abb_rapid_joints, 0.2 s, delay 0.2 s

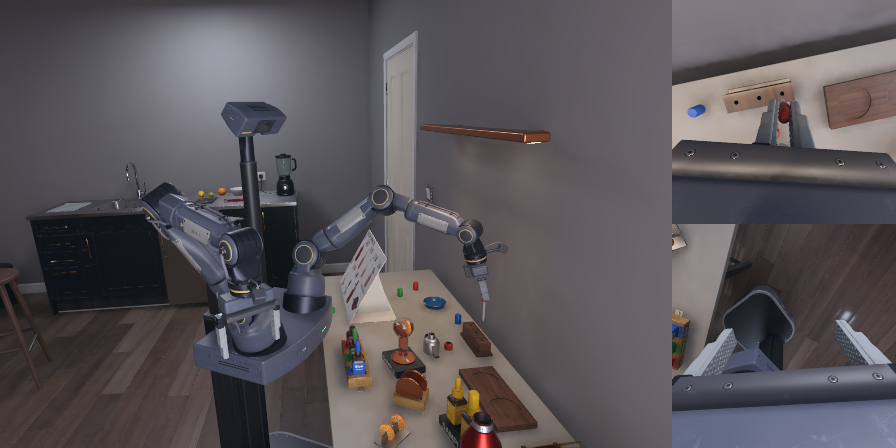R joints -5 -20 -26 111 -28 81 13, 240 -410 328, 0 0 -100, -50 -87 0, 110. L joints 6 50 11 57 -35 62 25, 673 262 213, 25 5 -97, 22 -97 0, 11. Torso joints 576. Base. Camera 759 -1059 808, -41 88 -26, 91 41 -4
T_ROB_R: MoveAbsJ [-5.1,-20.4,-25.9,111.2,-27.8,80.9,12.9], vmax, fine, tool0;
T_ROB_R: g_MoveTo 110.0;
T_ROB_L: MoveAbsJ [5.5,49.5,10.9,57.4,-35.4,62.1,24.6], vmax, fine, tool0;
T_ROB_L: g_MoveTo 11.0;
Set_torso [575.8];
Set_base [0.0,0.0,0.0];

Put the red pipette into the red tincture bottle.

T_ROB_L: MoveAbsJ [5.2,49.1,10.9,56.7,-35.2,63.3,24.3], vmax, fine, tool0;
T_ROB_L: g_MoveTo 9.0;
